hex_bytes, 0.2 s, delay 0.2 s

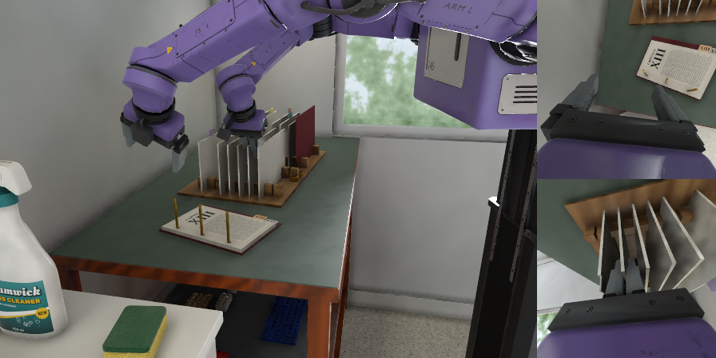R -44 311 1090, 16 88 44, -94 0 34, 8. L -223 228 809, -21 76 62, 87 44 -24, 94. Base. Camera 436, 0 34 94, 100 1 0

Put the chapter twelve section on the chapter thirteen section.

7B1802750800800800FFF800800800800800800000800800800
